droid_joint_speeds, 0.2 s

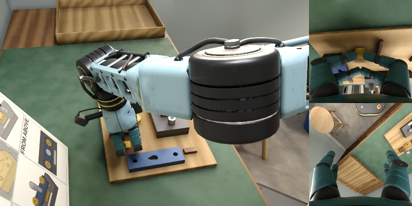R joints 128 30 -108 80 -59 98 137, 500 -146 1115, 0 0 -100, 0 100 0, 112, tips 19 -66 131, 19 66 131, -19 66 131, -19 -66 131. L joints 101 63 -122 93 108 -74 151, 436 329 817, -21 -16 -96, 61 -79 0, 9, tips 19 12 109, 19 -13 109, -19 -6 108, -19 7 108. Torso joints 645. Camera 179 743 1334, 34 -70 -63, -88 -47 4

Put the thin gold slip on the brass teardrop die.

[-0.01, -0.01, 0.00, -0.01, 0.00, 0.00, -0.01, 0.00, 0.000, 0.000, 0.000, 0.000, 0.000, 0.000, 0.000, 0.000, 0.000, 0.000, 0.000, 0.000, 0.09, -0.10, 0.09, 0.05, -0.03, -0.30, -0.55, 1.00, 0.000, 0.000, 0.000, 0.000, -0.006, 0.006, 0.000, -0.008, 0.002, 0.000, 0.013, 0.007, 0.000]
